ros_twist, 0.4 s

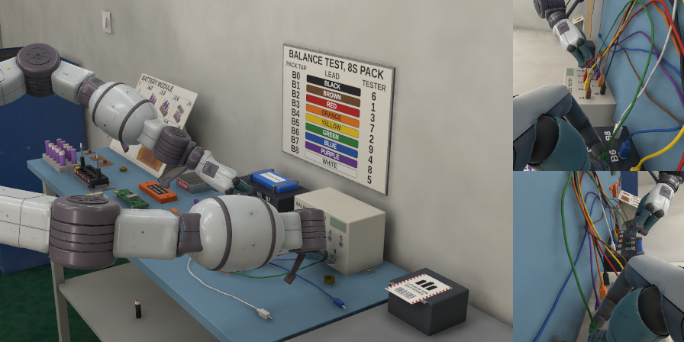R 943 -563 42, 77 4 -63, 1 100 7, 0, tips 21 46 153, 24 71 155, 9 56 79. L 944 -241 82, 78 -7 -62, 1 100 -10, 0, tips 21 -45 152, 25 -71 154, 9 -56 78. Base. Camera -25 -1702 763, 53 78 -32, 83 -56 0

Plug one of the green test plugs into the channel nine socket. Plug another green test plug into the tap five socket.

right_twist: {linear: {x: 0.016, y: 0.000, z: -0.001}, angular: {x: 0.00, y: 0.00, z: 0.00}}
right_gripper: {position: 0.000}
right_thumb: {thumb_x: 0.000, thumb_y: 0.000, thumb_z: 0.000}
right_index: {index_x: 0.000, index_y: 0.000, index_z: 0.000}
right_middle: {middle_x: 0.000, middle_y: 0.000, middle_z: 0.000}
left_twist: {linear: {x: 0.015, y: 0.000, z: -0.001}, angular: {x: 0.00, y: 0.00, z: 0.00}}
left_gripper: {position: 0.000}
left_thumb: {thumb_x: 0.000, thumb_y: 0.000, thumb_z: 0.000}
left_index: {index_x: 0.000, index_y: 0.000, index_z: 0.000}
left_middle: {middle_x: 0.000, middle_y: 0.000, middle_z: 0.000}
cmd_vel: {linear: {x: 0.000, y: 0.000}, angular: {z: 0.000}}
